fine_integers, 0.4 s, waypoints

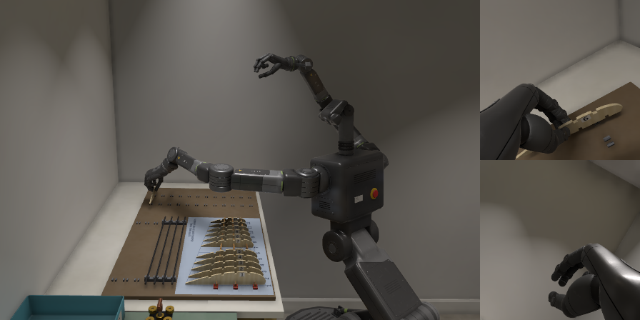R 413 180 625, 23 76 -61, 19 58 79, 14, tips 15 32 125, 23 62 125, 7 61 125, -10 40 66, -22 40 59. L 694 548 78, 22 -8 -97, -60 -79 -7, 0, tips 16 -39 124, 24 -53 126, 7 -53 125, -10 -42 56, -22 -41 51. Base. Camera -977 1387 820, 74 -60 -31, -62 -79 4
41253,18018,62530,4124,26859,13210,1434,1472,3191,12460,2333,6162,12525,671,6088,12514,-979,4049,6574,-2151,3958,5912,69379,54799,7772,29482,-10069,3654,0,1554,-3889,12394,2390,-5259,12564,731,-5279,12532,-1020,-4165,5614,-2175,-4140,5077,0,0,0

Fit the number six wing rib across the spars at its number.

41087,18093,62580,4126,26859,13207,1454,1471,3188,12393,2345,6205,12536,670,6141,12515,-985,4088,6514,-2129,3955,5886,58232,55245,10567,27391,-14070,3558,0,1737,-5599,11758,2143,-4379,12141,570,-4403,12054,-1012,-4359,5519,-2106,-4062,5114,9,-6,-2
